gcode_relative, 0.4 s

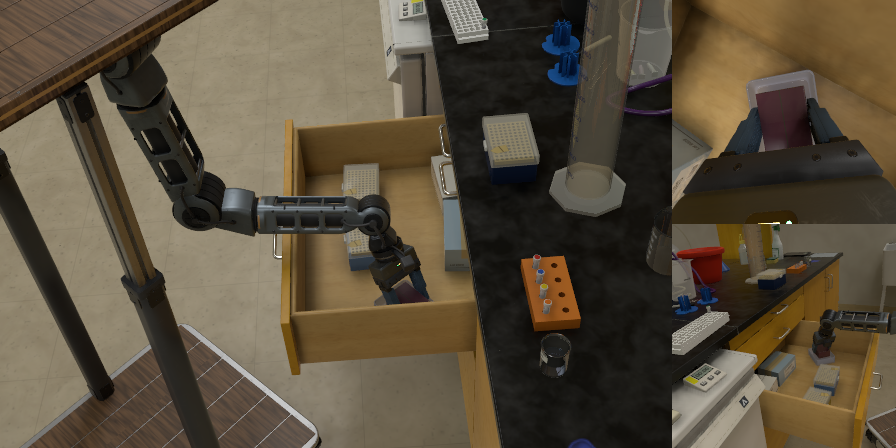R 564 -425 588, -5 -45 -89, -99 11 0, 63. Camera -342 -1262 2118, 46 53 -72, 69 -72 -9

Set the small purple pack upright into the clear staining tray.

G91 G1 X0.0 Y0.0 Z-23.9 A0.0 B0.2 C0.5 S77.6
